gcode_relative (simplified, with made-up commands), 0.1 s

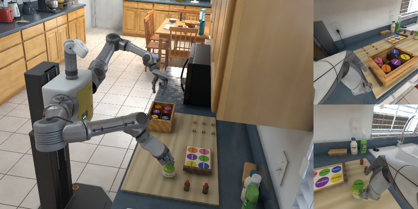R 621 -325 117, 32 38 -87, 77 -64 0, 31, tips 13 18 134, 16 83 135, 7 47 80, -11 44 71. L 479 326 139, -7 -40 -91, -99 17 0, 24, tips 14 -23 134, 16 -79 136, 7 -47 80, -11 -43 72. Base. Camera 705 -1369 907, -12 89 -45, 98 16 6

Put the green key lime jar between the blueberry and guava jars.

T1 G91 G1 X3.6 Y3.6 Z-8.8 A0.0 B0.0 C0.0 S31.1
T2 G91 G1 X0.5 Y0.2 Z-0.3
